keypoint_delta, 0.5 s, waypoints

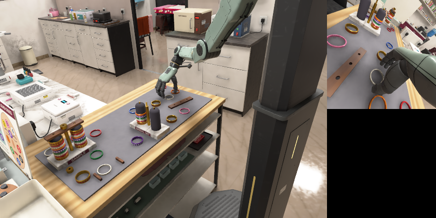R -14 678 1333, 0 100 0, -82 0 -57, 77, tips 20 8 149, 28 104 150, 5 104 150, -16 105 145. Base. Camera 723, -4 51 86, 100 7 0

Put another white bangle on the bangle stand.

R500523500483500490514498509t500510500i500490500m500489500r500489500 B500500500
